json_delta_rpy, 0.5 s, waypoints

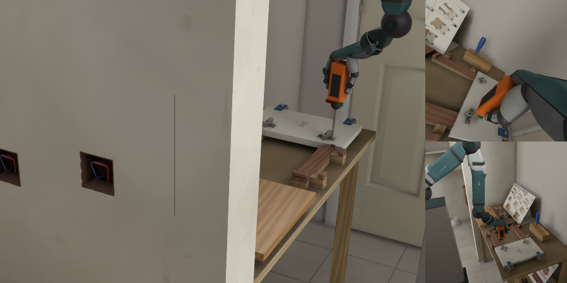R 28 -409 192, 8 -11 -99, -25 -96 8, 35, tips 10 18 124, 24 68 125, 7 70 125. Base. Camera 1769 135 825, -81 -43 -41, -48 88 2

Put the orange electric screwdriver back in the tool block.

{"arm": {"position": {"x": 1.0, "y": 1.6, "z": -6.4}, "rotation": {"roll": 0.1, "pitch": -0.1, "yaw": 0.1}, "grip": 0.21, "thumb": {"thumb_x": 6.0, "thumb_y": 40.9, "thumb_z": -14.9}, "index": {"index_x": -2.5, "index_y": -20.6, "index_z": -7.1}, "middle": {"middle_x": -1.5, "middle_y": -20.8, "middle_z": -8.7}}}
